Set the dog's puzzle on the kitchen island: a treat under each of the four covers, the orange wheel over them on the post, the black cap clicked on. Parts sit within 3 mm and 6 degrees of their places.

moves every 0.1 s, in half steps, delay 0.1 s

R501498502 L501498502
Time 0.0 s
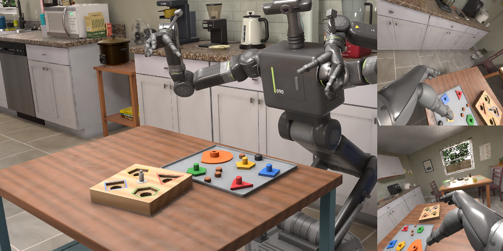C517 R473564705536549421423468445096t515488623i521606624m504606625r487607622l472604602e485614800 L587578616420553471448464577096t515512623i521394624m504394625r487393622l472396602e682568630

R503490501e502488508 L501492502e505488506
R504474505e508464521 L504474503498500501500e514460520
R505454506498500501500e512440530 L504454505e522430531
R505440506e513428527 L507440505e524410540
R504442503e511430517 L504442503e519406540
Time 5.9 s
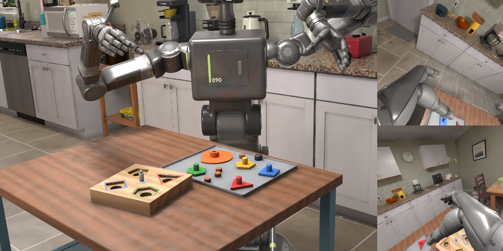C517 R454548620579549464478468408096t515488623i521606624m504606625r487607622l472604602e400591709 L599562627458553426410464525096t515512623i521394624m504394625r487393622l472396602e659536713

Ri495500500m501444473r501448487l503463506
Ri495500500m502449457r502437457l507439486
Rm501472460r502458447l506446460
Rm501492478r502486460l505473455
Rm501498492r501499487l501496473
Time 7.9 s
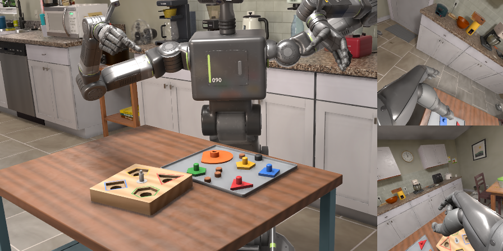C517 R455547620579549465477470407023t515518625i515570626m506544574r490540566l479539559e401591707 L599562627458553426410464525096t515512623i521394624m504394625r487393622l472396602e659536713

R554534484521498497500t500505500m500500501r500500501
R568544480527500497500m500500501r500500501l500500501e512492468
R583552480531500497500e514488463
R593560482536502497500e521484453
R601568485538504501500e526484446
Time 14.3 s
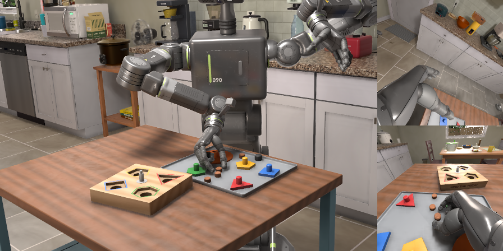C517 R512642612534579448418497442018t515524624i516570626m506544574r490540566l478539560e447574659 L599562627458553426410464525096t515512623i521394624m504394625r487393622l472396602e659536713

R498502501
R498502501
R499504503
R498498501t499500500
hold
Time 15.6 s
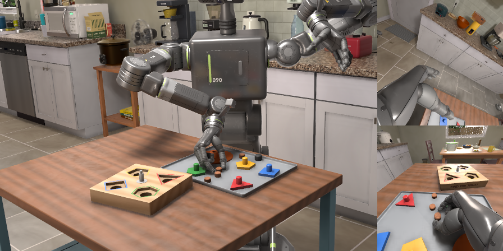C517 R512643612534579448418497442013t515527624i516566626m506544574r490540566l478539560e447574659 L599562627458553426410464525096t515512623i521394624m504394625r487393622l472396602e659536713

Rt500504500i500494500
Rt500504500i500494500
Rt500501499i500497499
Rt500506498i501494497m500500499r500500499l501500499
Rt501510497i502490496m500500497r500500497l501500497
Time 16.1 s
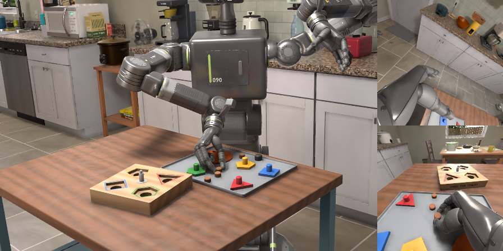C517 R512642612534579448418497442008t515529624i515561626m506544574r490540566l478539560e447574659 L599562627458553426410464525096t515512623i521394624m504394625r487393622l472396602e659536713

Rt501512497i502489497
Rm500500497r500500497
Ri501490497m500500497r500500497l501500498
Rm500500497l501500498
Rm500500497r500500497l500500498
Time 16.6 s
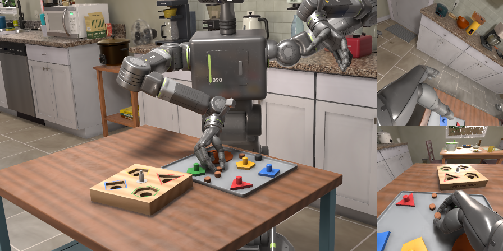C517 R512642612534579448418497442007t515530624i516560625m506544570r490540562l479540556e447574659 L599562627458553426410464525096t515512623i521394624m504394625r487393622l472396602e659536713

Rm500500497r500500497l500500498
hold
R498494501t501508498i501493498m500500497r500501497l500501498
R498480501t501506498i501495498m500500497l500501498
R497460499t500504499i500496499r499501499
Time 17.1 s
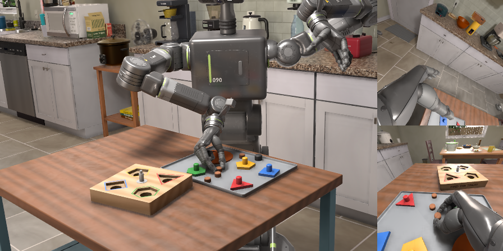C517 R512642612534579448418497442007t515530624i516560625m507544566r490540558l479540553e447574659 L599562627458553426410464525096t515512623i521394624m504394625r487393622l472396602e659536713

R494438496i500497499m500500501r499502501l500501500
R483424486t500503499i500497499m500500502r500501502l500500502
R465418470i500497499m500500503r500500503
R445428450t500502500i500498500m500500503l501499502
R429452435m500500503r500499502l501499502
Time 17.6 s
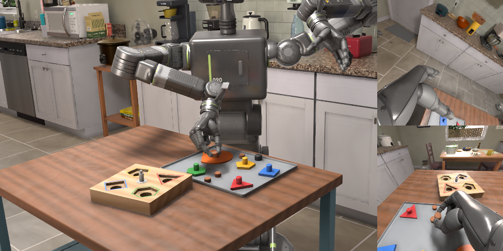C517 R508627608534579448418497442008t515529624i515561625m507544567r490541560l478541554e442565662 L599562627458553426410464525096t515512623i521394624m504394625r487393622l472396602e659536713

R418474425500498500500m500500503r500500502
R415492422l500500502
R414496420t500502500
R415498422r500500501l500500501e471498519
R415498422m500500501
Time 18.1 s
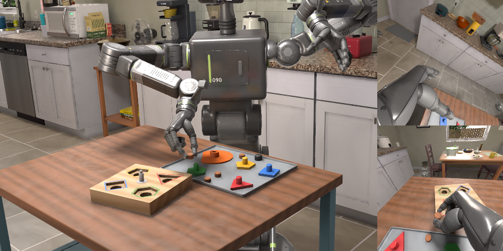C517 R489622590534579449419497442008t515529625i515561626m507544570r490541562l478540556e431562669 L599562627458553426410464525096t515512623i521394624m504394625r487393622l472396602e659536713

R415498422
R415502424
R415506424r500500501
R422512430
R434522442
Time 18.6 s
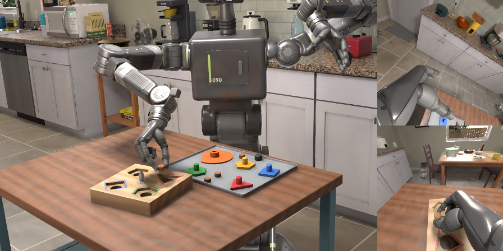C517 R469623571534579449419497442008t515529625i515561626m507544571r490541563l478540557e427564671 L599562626458553426410464525096t515512623i521394624m504394625r487393622l472396602e659536713

R452528456
R471530474
R484522488498500501500
hold
hold
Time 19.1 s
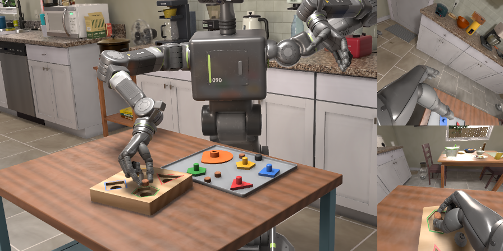C517 R460629563534579449419497441008t515529625i515561626m507544571r490541563l478540557e429569669 L599562626458553426410464525096t515512623i521394624m504394625r487393622l472396602e659536713

hold
hold
hold
R500496500
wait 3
R499508503
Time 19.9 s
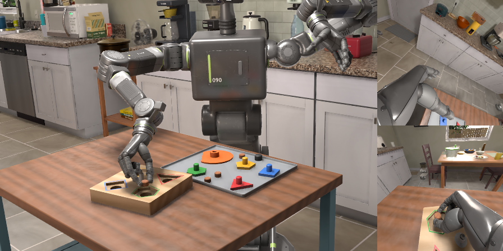C517 R460629563534579448419496442008t515529625i515561626m507544571r490541563l478540557e429569669 L599562626458553426410464525096t515512623i521394624m504394625r487393622l472396602e659536713

R499520503
R501528502
R501526502
R501520502
R499512503
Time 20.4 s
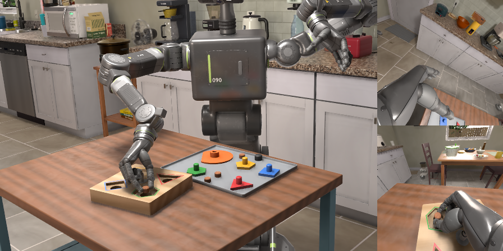C517 R460634563534579448419496442008t515529625i515561626m507544571r490541563l478540557e430572668 L599562626458553426410464525096t515512623i521394624m504394625r487393622l472396602e659536713

R499506503
hold
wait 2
Rt500501500i500499500
R499500503t499500500i500499500
Rt500499500i500501500
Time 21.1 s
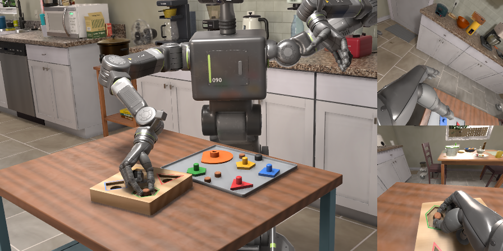C517 R460636563534579448419496442009t515529625i515561626m507544571r490541563l478540557e430573668 L599562626458553426410464525096t515512623i521394624m504394625r487393622l472396602e659536713

Rt500498500i500502500
R498498501t501497500i500503500
Rt500497500i499503500
Rt500497500i499503500
Rt500499500i500503500m500500501r500500501l500500501
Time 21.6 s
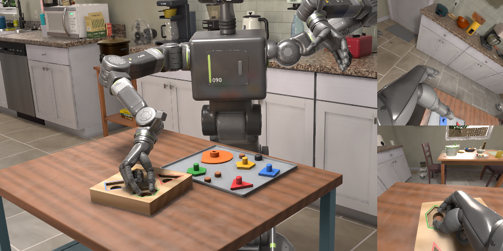C517 R460636563534579448419496442013t515526625i515564626m507544571r490541563l478540557e430573668 L599562626458553426410464525096t515512623i521394624m504394625r487393622l472396602e659536713

R502490504t500497500i500505500
R503478507t500496499i500505499m500500502r500500502l500500501
R515466519500502500500t500498499l500500501e494472505
R535466539m499500502r500499501
R560472561500506500500t500501500l501500501
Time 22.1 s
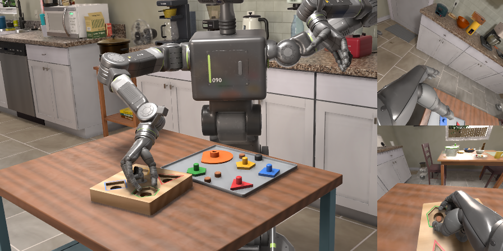C517 R462632565533579448419496442019t515523624i515570625m507544573r490541565l478540558e429571669 L599562626458553426410464525096t515512623i521394624m504394625r487393622l472396602e659536712

R575484578500512500500
R586498589500516500500i500499500l500499501
R590502589499516498500
R590500589499516498500
R590500589499516498500e545498473
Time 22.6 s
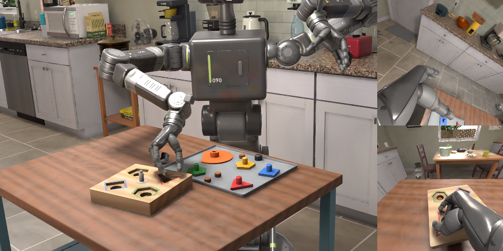C517 R481630583528578445413496450018t515523624i515570625m506544574r490540566l479539559e430567668 L599562626458553426410464525096t515512623i521394624m504394625r487393622l472396602e659537713

R589502591500518500500e558500467
R589504591500518500500
R584508585500516500500
R575508574499512498500
R557512558
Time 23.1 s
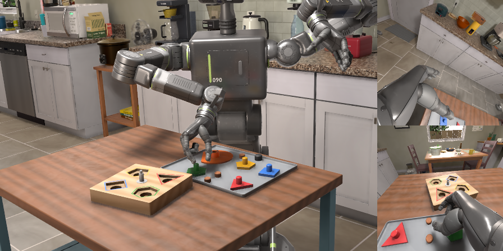C517 R501630604521578441407496463018t515523624i515570625m506544574r490540566l479539560e443569661 L599562627458553426410464525096t515512623i521394624m504394625r487393622l472396602e659536713

R538516540500504500500
R519514522
R507508510
hold
hold
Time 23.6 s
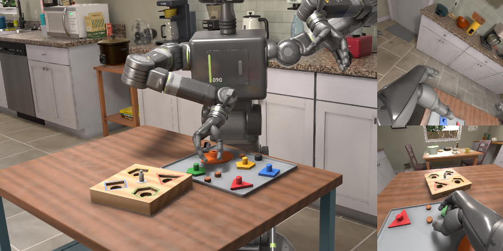C517 R508633611519578440406496465018t515523624i515570625m506544574r490540566l479539560e451572658 L599562627458553426410464525096t515512623i521394624m504394625r487393622l472396602e658536713

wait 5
R501506493
R505514487
R510526478
R512532473
R510532474
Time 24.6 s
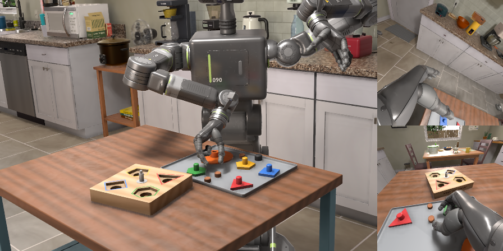C517 R509636608519578440406496465018t515523624i515570625m506544574r490540566l479539560e453574657 L599562627458553426410464525096t515512623i521394624m504394625r487393622l472396602e659536713

R506526480
R505518487499498498500
R503514492
hold
hold
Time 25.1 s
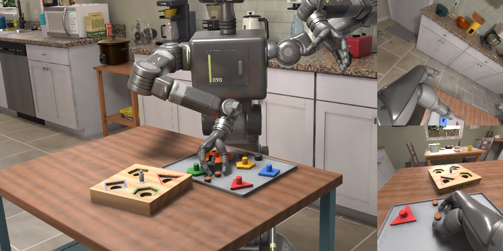C517 R511642603520578440406497465018t515523624i515570625m506544574r490540566l479539560e456578657 L599562626458553426410464525096t515512623i521394624m504394625r487393622l472396602e658536713

R498500501
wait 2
Rt499504500i500496500
hold
Ri500495500
Rt499504500i500495500
Rt499504500i500495500
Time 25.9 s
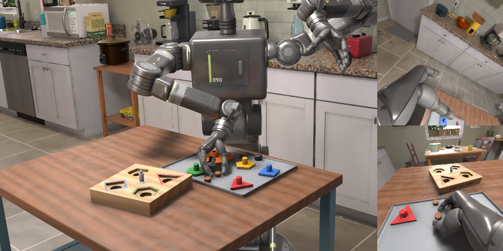C517 R511643603520578440407497465013t516527624i515566625m506544574r490540566l479539560e456578657 L599562627458553426410464525096t515512623i521394624m504394625r487393622l472396602e659536713

Ri500495500
Rt499504500i500495500
Rt499501500i500498500
Rt499505498i501495498m500500499l500500499
Rt500509497i502491497m500500497r500500497l501500497
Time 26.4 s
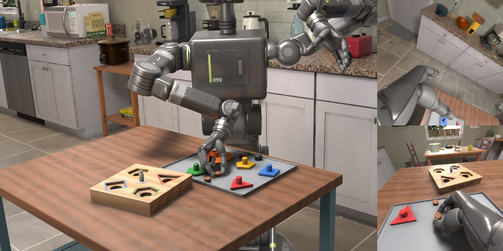C517 R511643603520577440407497465008t516529625i515561626m506544574r490540566l479539560e456578657 L599562627458553426410464525096t515512623i521394624m504394625r487393622l472396602e659536713

Rt500510497
Rt499506499i500496499m500500497r500500497
Rt499504499i500497499m500500497r500500497l500500498
Rm500500497l500500498
Rm500500497r500501498l500501498
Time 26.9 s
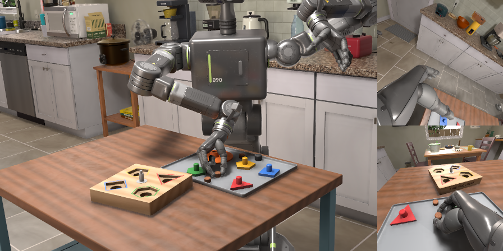C517 R511643603520578440407497465007t516530624i516561625m506544569r490540561l479539555e456578657 L599562627458553426410464525096t515512623i521394624m504394625r487393622l472396602e659536713

hold
hold
R498486501t499503500r499501499
R494470501r499501500
R475454498t500503499i500497499
R453450499500502500500t501504499
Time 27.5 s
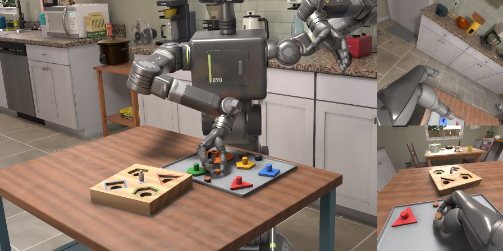C517 R511640603520578440407497465008t515529625i516561625m506544567r490541560l479540554e455577657 L599562626458553426410464525096t515512623i521394624m504394625r487393622l472396602e659536713

R424454497500504500500t501503499i500498499m500500501l500500501
R402464496500504500500r500500501
R387476494500506500500t501502500i500499500m500499502
R383480493500506500500r500500501l501500501
R386484494500506500500t500501500r500500501
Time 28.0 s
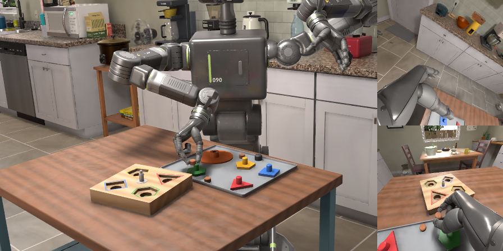C517 R490631602518578440405497468008t516529624i515562625m506544569r490541561l478540555e439569663 L599562627458553426410464525096t515512623i521394624m504394625r487393622l472396602e659536713

R386484494500506500500m500500501r500500501l501499501
R386488494501506502500r500500501
R388488495501506502500t500502499i500497499m500500501
R399492495500506500500m500500501r500500501l500500501e446488551
R415498496
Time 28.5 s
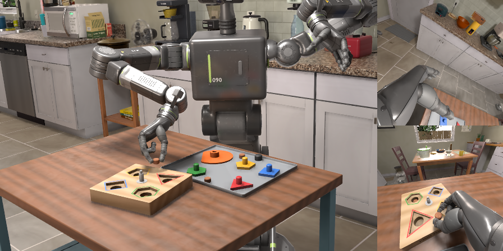C517 R463628600515578439404496472008t516529624i515561625m506543570r490541562l479539556e421566675 L599562627458553426410464525096t515512623i521394624m504394625r487393622l472396602e659536713

R439506497t500502500i500498500
R461512500
R480510500
hold
hold
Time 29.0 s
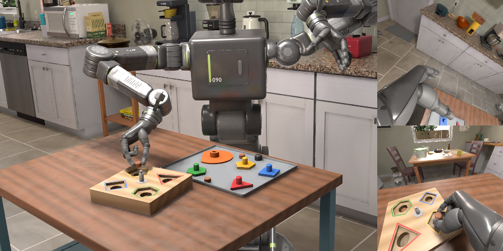C517 R452630599514578439404497473008t516529624i515561626m506543571r490541563l479539557e414566682 L599562627458553426410464525096t515512623i521394624m504394625r487393622l472396602e659536713

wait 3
R500508500
R498518501
R498526501
R498524501
R498520501
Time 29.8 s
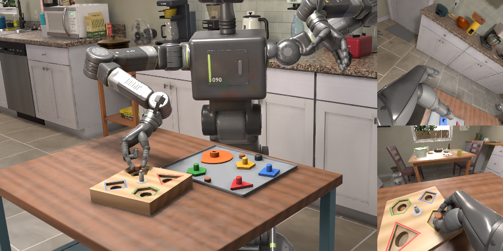C517 R452633599514578439404497473008t516529624i515561626m506543571r490541563l479539557e414568682 L599562627458553426410464525096t515512623i521394624m504394625r487393622l472396602e659536713

R498514501
hold
hold
hold
R499500503i500498500
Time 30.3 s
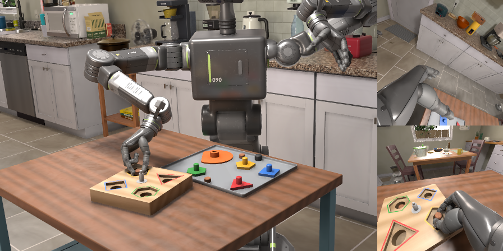C517 R452636599514578439404497473008t516529624i515561626m506543571r490541563l479539557e415569681 L599562627458553426410464525096t515512623i521394624m504394625r487393622l472396602e659536713

Rt500501500i500499500
Rt500499500i500501500
Rt500498500
Rt500498500i500502500
Rt500497500i499503500
